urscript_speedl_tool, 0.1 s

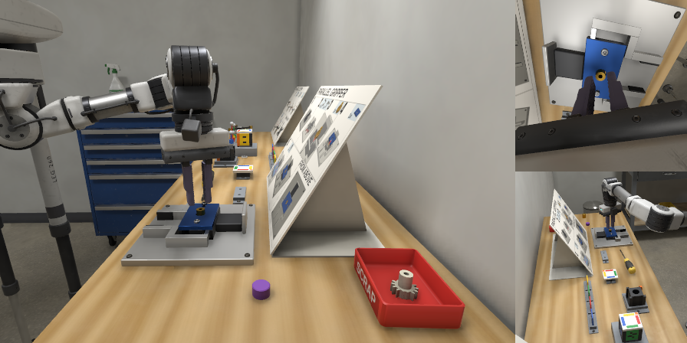R -110 191 499, 0 100 -1, -92 0 -39, 20. Base. Camera 1065, 0 28 96, 100 1 0

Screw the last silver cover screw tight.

speedl(in_tool([-0.034, -0.024, -0.002, 0.03, 0.01, -2.08]), a=5)
rq_move(209)
set_base([0.000, 0.000, 0.00])
